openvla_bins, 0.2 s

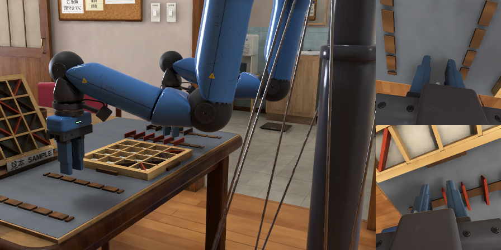R -55 24 1364, -2 98 22, -79 -15 59, 27. L -265 95 967, -2 97 23, 47 -20 86, 26. Base. Camera 1120, 1 -97 -23

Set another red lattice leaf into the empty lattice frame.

142 126 154 128 109 123 73 128 128 128 128 128 128 71 128 128 128
